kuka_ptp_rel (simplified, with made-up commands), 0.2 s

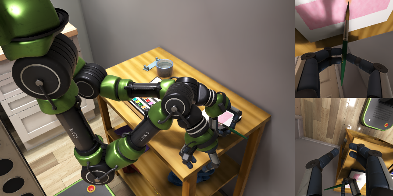R joints 36 2 140 -22 -105 -159, 344 -460 101, 1 0 -100, -34 94 0, 25, tips 0 -21 145, 12 21 147, -12 20 147. L joints -54 43 55 -29 -41 -120, 561 -408 48, 19 -48 -86, 93 -19 31, 7, tips 0 12 129, 12 -12 131, -12 -11 130. Torso joints 563. Base. Camera -32 -770 771, 43 63 -65, 79 -61 -6

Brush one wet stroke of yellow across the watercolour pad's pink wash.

L: PTP_REL {A1 -0.37, A2 1.11, A3 -2.15, A4 -1.04, A5 0.72, A6 1.29}
L: GRIP(0.0)
